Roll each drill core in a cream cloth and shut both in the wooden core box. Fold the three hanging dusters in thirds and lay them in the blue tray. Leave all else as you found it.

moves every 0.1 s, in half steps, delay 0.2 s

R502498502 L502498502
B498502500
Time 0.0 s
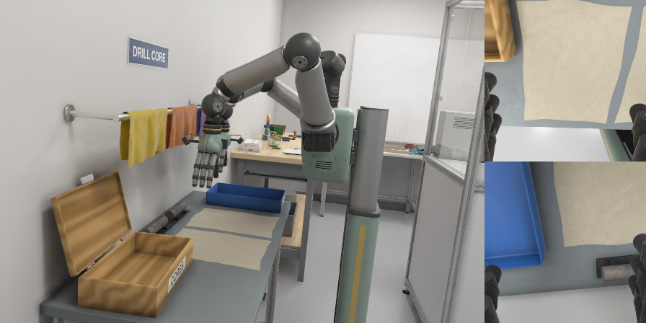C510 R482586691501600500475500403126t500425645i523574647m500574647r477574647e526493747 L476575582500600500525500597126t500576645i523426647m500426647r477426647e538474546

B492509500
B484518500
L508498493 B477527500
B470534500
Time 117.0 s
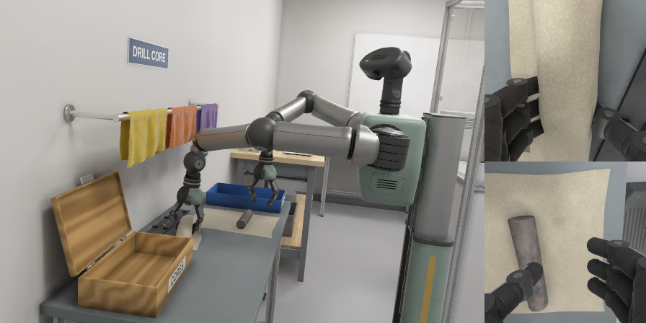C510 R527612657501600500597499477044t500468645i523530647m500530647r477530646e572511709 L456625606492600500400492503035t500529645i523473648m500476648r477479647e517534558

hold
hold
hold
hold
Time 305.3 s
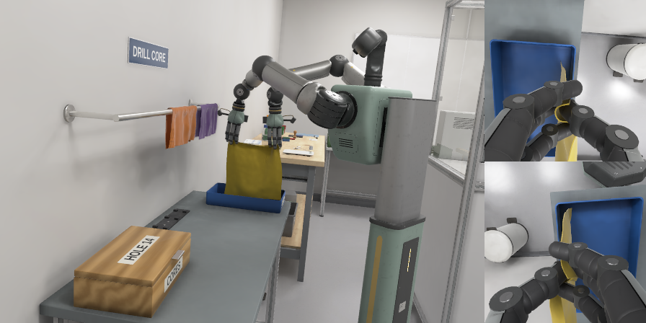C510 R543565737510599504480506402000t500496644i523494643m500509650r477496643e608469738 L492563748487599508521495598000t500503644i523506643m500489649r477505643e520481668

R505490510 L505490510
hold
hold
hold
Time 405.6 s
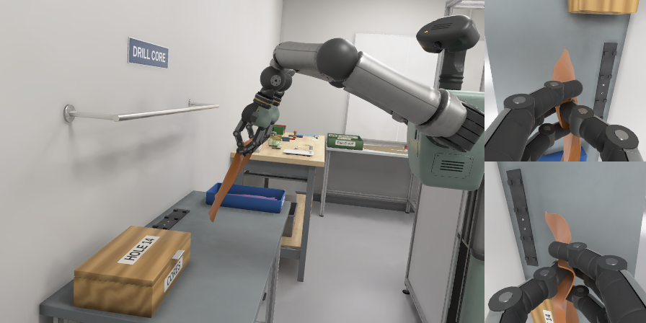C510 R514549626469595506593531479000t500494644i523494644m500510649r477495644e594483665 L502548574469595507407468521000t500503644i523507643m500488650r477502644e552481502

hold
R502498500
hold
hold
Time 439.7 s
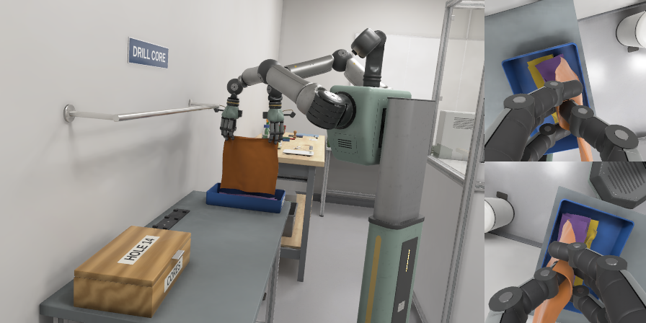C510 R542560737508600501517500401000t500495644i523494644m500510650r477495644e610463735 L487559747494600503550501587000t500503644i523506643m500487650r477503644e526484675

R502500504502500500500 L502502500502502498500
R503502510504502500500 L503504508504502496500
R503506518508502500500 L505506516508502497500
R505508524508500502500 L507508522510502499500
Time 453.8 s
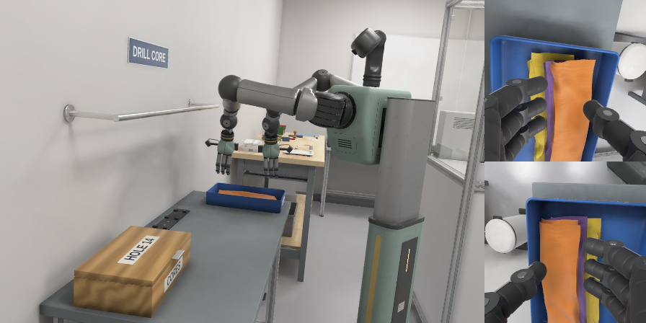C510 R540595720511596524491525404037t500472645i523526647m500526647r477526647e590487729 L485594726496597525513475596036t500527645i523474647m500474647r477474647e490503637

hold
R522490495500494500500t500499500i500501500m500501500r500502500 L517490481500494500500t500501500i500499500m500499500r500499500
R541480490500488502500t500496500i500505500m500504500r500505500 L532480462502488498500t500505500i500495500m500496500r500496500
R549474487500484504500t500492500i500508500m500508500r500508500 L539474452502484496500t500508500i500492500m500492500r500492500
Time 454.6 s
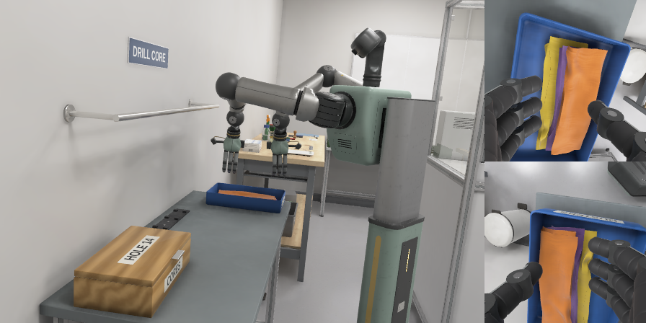C510 R549590718506597524501524403049t500466645i523533647m500533647r477533647e597481735 L492589717495597525501475597048t500534645i523467647m500467647r477467647e488501628

R555472485500482504500t500487500i500512500m500512500r500512500 L543474447500482496500t500513500i500488500m500488500r500488500
R553474487500482504500t500487500i500512500m500512500r500512500 L543474449500482496500t500513500i500488500m500488500r500488500
R551474489500482502500t500487500i500512500m500512500r500512500 L541474452500484498500t500513500i500488500m500488500r500488500
R549476489500484502500t500487499i500512499m500512499r500512499 L539478454500484498500t500513499i500488499m500488499r500488499
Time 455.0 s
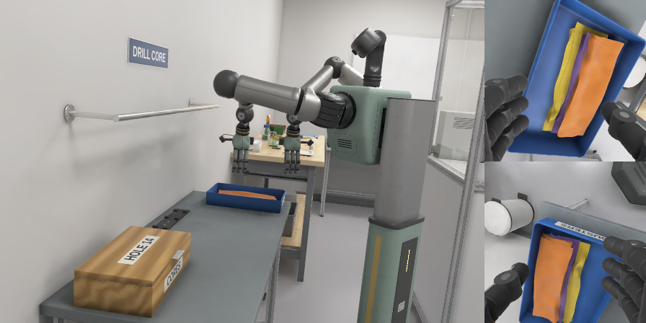C510 R560584715499597525514525404077t500452646i523547647m500547647r477547647e605471737 L501584706494596526487474596076t500548646i523453647m500453647r477453647e486499619

R543478489500486502500t500487499i500511499m500512499r500512499 L535480458498486496500t500513499i500488499m500488499r500489499
R527486492500492502500t500488500i500511500m500511500r500512500 L522486473498492498500t500513500i500488500m500489500r500489500
Rt500489500i500509500m500509500r500512500 L510494493t500512500i500490501m500489500r500488500
Rt500490500i500508500m500508500 Lt500510500i500492500m500492500r500491500
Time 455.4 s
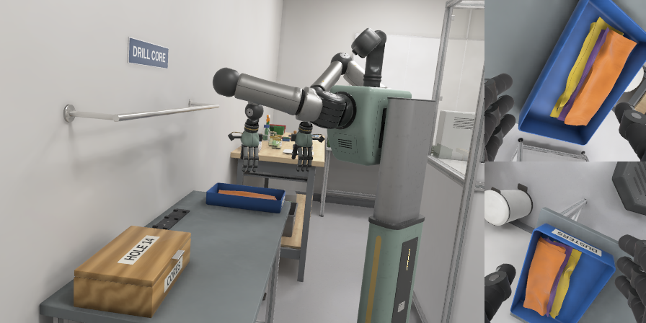C510 R569579712494597525525526407106t500438645i523561647m500561647r477561647e613466740 L509579696493596525475474593105t500562645i523439647m500439647r477439647e486498612

Ri500505500m500505500r500504500 Li500495500m500495500r500495500
R504500500i500503500m500503500
hold
R506498498
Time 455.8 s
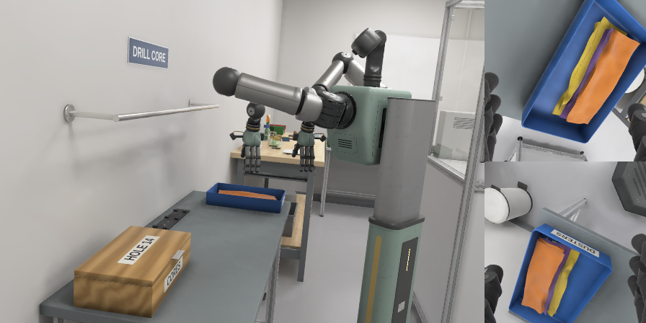C510 R570579712493597525526525407126t500425645i523573646m500573646r477573646e614466740 L510579695493597525474474593126t500575645i523427647m500427646r477426647e486497612

hold
R504498500 L504498500
hold
hold
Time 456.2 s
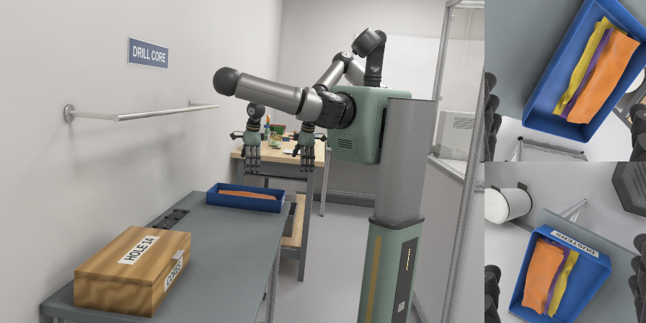C510 R571579712493597525526526407126t500424645i523574646m500574646r477574647e614466740 L510579695493597525474474593126t500576645i523426647m500426647r477426647e486497612

hold
hold
hold
hold
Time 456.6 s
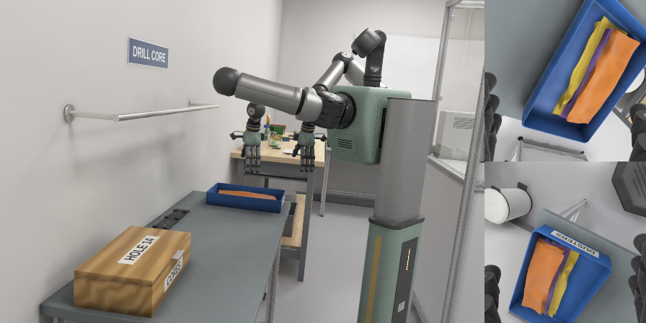C510 R571579712494597525526525407126t500424645i523574647m500574646r477574647e614466740 L510579695493597525474474593126t500576645i523426647m500426647r477426647e486497612

hold
hold
hold
hold
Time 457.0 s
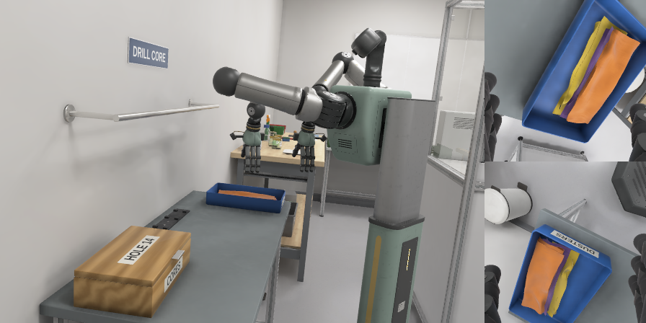C510 R571579712494597525526525407126t500424645i523574647m500574646r477574647e614466740 L510579695493597525474474593126t500576645i523426647m500426647r477426647e486497612

done
